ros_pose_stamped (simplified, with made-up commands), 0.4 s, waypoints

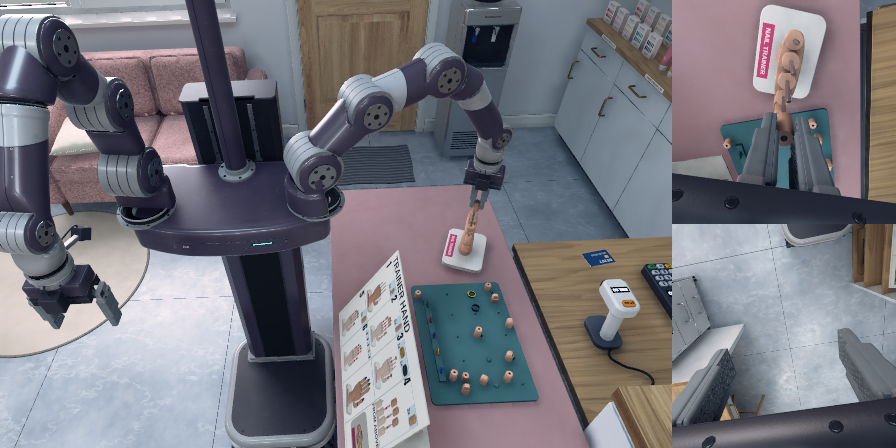R 341 -230 409, 0 0 -100, 0 100 0, 94. L -93 627 243, 0 0 -100, 37 93 0, 15. Base. Camera 834 220 1105, -71 1 -70, 4 100 -3
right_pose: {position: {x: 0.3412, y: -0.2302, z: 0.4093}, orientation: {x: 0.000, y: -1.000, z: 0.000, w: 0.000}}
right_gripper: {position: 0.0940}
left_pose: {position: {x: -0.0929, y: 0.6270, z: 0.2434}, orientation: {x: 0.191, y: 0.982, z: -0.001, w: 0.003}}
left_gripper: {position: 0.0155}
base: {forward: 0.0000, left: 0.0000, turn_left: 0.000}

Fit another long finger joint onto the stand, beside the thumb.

right_pose: {position: {x: 0.3420, y: -0.2303, z: 0.4090}, orientation: {x: 0.000, y: -1.000, z: 0.000, w: 0.001}}
left_pose: {position: {x: -0.0929, y: 0.6274, z: 0.2106}, orientation: {x: 0.192, y: 0.981, z: -0.002, w: 0.000}}
left_gripper: {position: 0.0003}
base: {forward: 0.0000, left: 0.0002, turn_left: -0.001}
